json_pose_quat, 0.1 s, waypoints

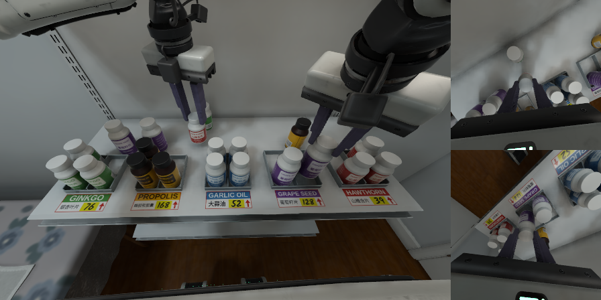R 355 -225 128, 24 -27 -93, 76 65 1, 39. L 490 58 109, 11 -5 -99, -40 -92 0, 36. Base. Head -3 48. Camera 148 -4 350, 67 -4 -74, -6 -100 0
{"right": {"position": [0.355, -0.225, 0.128], "rotation": [0.169, 0.411, 0.893, -0.075], "gripper": 0.039}, "left": {"position": [0.490, 0.058, 0.109], "rotation": [0.013, 0.977, -0.206, 0.060], "gripper": 0.036}, "base": [0.000, 0.000, 0.000], "head": [-0.056, 0.838]}

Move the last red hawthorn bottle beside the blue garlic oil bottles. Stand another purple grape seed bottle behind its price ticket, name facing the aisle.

{"right": {"position": [0.351, -0.224, 0.126], "rotation": [0.166, 0.420, 0.889, -0.077], "gripper": 0.029}, "left": {"position": [0.489, 0.055, 0.106], "rotation": [0.013, 0.973, -0.224, 0.058], "gripper": 0.026}, "base": [-0.001, 0.000, 0.000], "head": [-0.058, 0.837]}
